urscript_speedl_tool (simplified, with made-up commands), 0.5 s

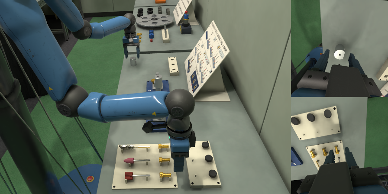R 68 589 491, 0 100 0, -1 0 -100, 36. L -115 643 1377, 0 100 0, 99 0 -10, 64. Base. Camera 707, -3 57 82, 100 5 0

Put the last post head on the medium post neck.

right: speedl(in_tool([0.000, 0.000, 0.000, 0.00, 0.00, 0.00]), a=5)
right: rq_move(157)
left: speedl(in_tool([0.000, 0.002, 0.087, 0.00, 0.00, -0.02]), a=5)
left: rq_move(81)
set_base([0.000, 0.000, 0.000])
